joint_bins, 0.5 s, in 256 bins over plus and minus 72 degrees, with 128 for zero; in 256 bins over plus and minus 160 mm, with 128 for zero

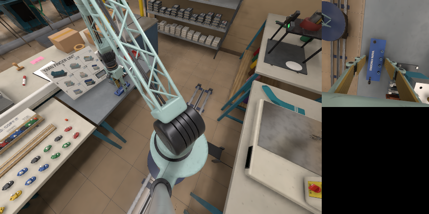R joints 21 52 112 0 15 -111, 692 -257 849, 0 0 -100, 100 0 0, 78. Torso joints 240. Base. Camera 15 152 1653, 26 -44 -86, -86 -51 0

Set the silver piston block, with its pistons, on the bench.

129 118 122 128 143 127 113 128 128 128 128
